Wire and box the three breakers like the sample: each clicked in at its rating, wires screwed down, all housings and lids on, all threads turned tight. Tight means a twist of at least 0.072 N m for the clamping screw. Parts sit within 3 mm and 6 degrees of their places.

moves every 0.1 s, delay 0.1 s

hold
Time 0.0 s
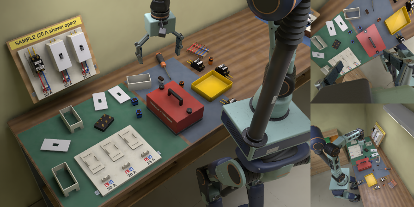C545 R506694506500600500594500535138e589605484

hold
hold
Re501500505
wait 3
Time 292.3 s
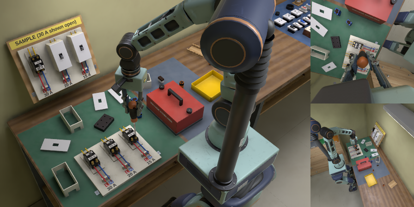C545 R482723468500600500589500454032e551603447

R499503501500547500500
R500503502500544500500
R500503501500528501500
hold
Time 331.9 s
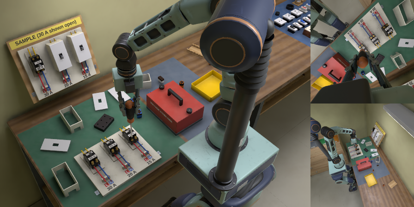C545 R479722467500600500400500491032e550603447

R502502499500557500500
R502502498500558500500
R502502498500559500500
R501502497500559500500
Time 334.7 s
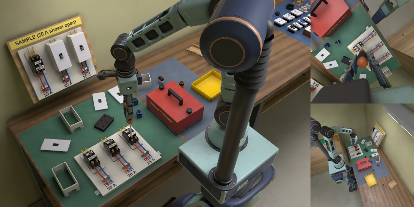C545 R478722466500600500526500404032e548603445

R500497498500462500500
R500499498500451500500
R501499498500444500500
R502499498499441500500
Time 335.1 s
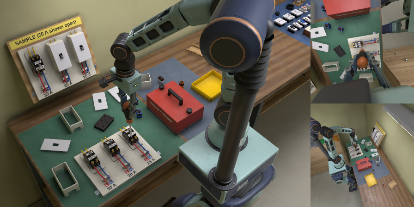C545 R478721465500600500583500445032e549603445

R502500499499442500500
R503500500500441500500
R503500499500441500500
R503500500500441500500
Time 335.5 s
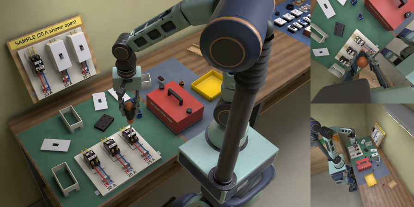C545 R479721465500600500598500518032e550603445

R502500501500441500500
R502500501500441500500
R502500501500441499500
R501500502500441499500
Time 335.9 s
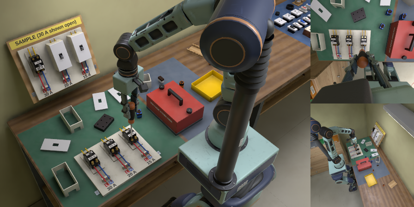C545 R480721465500600500548500588032e551603445

R501500503500441500500
R501500503499440500500
R500500502500441500500
R499500502500441500500
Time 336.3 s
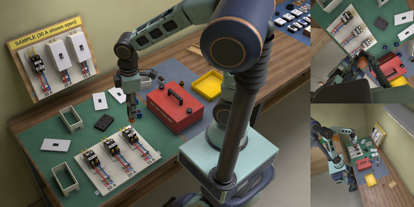C545 R480721466500600500453500588032e551603446

R499500502500441500500
R498500502500441500500
R498500502500442500500
R498500501500441500500
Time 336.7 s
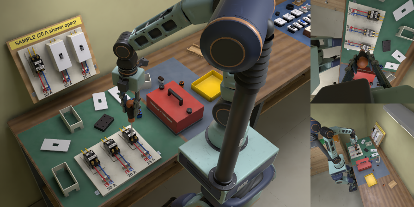C545 R480721467500600500402500520032e550603447

R498500500500444500500
R498500500500465500500
hold
hold
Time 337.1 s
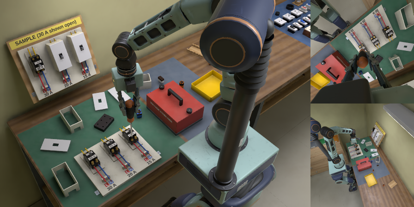C545 R479721467500600500406500467032e550603447

hold
R500499500500500500500
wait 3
R500501501
R500503501
R500504500500502500500
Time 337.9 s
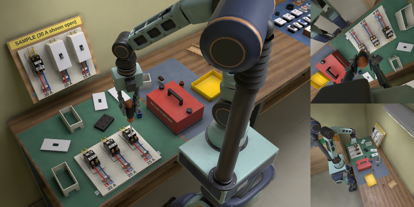C545 R479721467500600500405500467032e550603447

R500504500500508500500
R501503500500524500500
R502501500500540500500
R503501499500551500500
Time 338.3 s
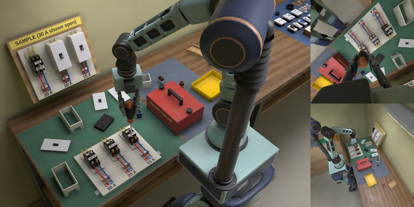C545 R479723467500600500400500491032e549603448

R503501498500557500500
R502501498500559500500
R501501498500559500500
R501501498500560500500
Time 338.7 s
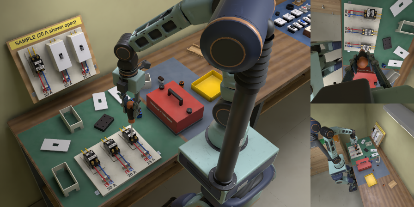C545 R480723467500600500420500560032e550603447

R500501497500559500500
R500501497500559500500
R499501497500558500500
R499501498500558500500
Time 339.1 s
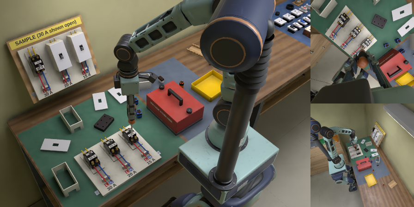C545 R480723466500600500496500600032e550603446

R498501498500560500500
R498501499500559500500
R498501499500559500500
R498501499500559501500
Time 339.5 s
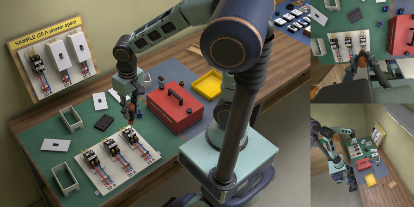C545 R480723465500600500574500567032e549603446

R498501500500559501500
R498501500500559500500
R497501501500559500500
R498501501500559500500
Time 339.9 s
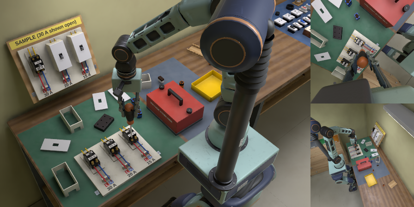C545 R479723465500600500597500474032e548603446

R499501502500559500500
R499501502500560500500
R499501502501556500500
R500501501501535500500
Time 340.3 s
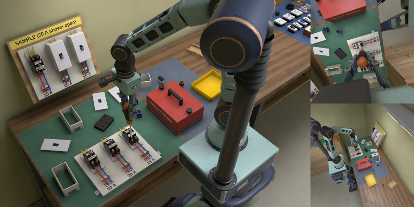C545 R478723466500600500543500410032e548603445

R500501501500513500500
hold
R500501501500501500500
R500501500
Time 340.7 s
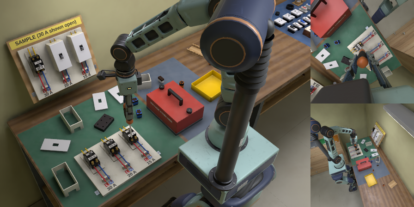C545 R478723466500600500523500403032e548603445

hold
hold
R500501500500496500500
R500501499500492500500
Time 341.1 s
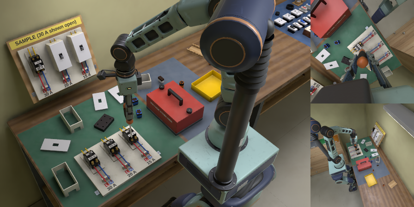C545 R478723466500600500523500403032e548603445

R500498499
R500496499500497500500
R500496500
hold
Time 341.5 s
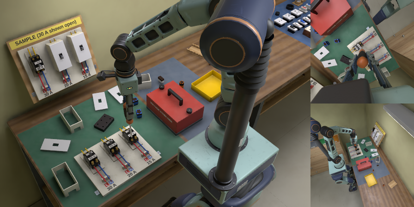C545 R478722465500600500530500405032e548603445

R499499500
hold
R500499500
R500497500
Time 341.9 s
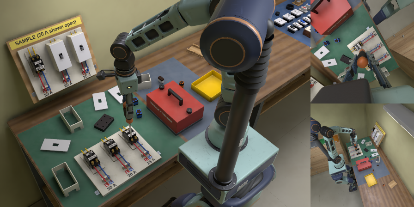C545 R478721466500600500530500405032e548603445

R500495500500498500500
R499495499500489500500
R498496497500477500500
R497498495500462500500
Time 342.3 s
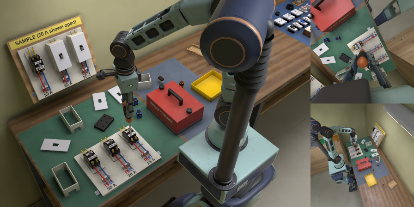C545 R478720465500600500541500409032e549603445

R496500494500449500500
R496500494500444500500
R496500495500443500500
R497500495499443500500
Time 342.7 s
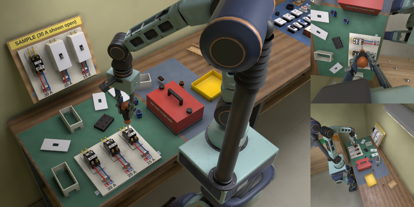C545 R476719462500600500596500471032e549603445

R497500495499443500500
R497500496500443500500
R497500496500442500500
R497500497500443500500
